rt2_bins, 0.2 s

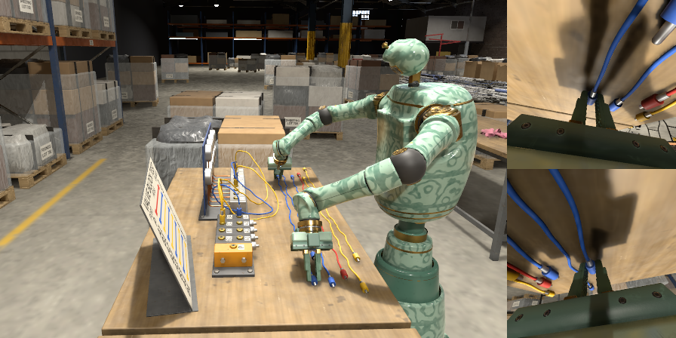R 492 -439 16, 1 -57 -82, 100 1 0, 15. L 483 483 16, -1 57 -82, -100 -2 0, 15. Base. Camera 688 1447 610, -4 -96 -28, -100 4 1

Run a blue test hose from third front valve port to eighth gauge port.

0 128 129 132 130 127 127 255 128 127 132 126 126 129 255 128 128 128
